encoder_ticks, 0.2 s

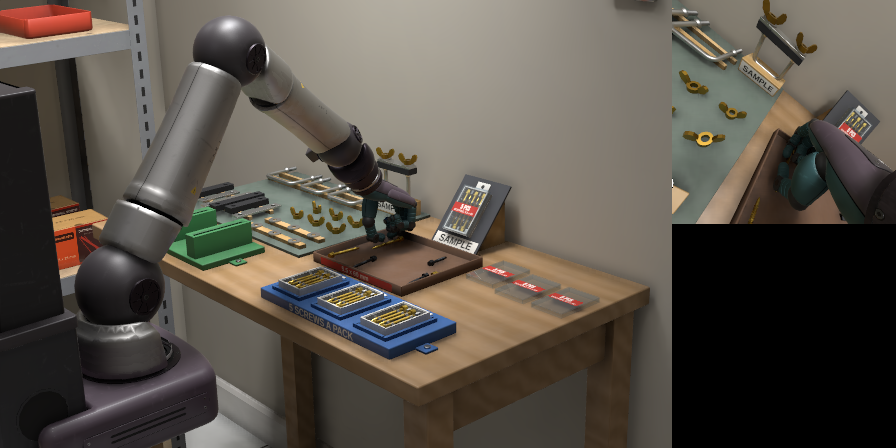R joints -7 38 11 87 -42 24 48, 660 144 6, 0 0 -100, 100 -1 0, 1, tips 17 35 106, 18 59 108, 6 43 74, -10 40 66, -21 39 60. Torso joints 482. Base. Camera -537 -1192 653, 60 74 -32, 77 -64 -4
1967,2484,2177,3037,1575,2321,2596,1,17,35,106,18,59,108,6,43,74,-10,40,66,-21,39,60,482,0,0,2048

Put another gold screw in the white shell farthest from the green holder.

1958,2474,2172,3030,1584,2348,2612,1,17,35,106,18,58,108,6,43,74,-10,40,66,-21,39,59,482,0,0,2048
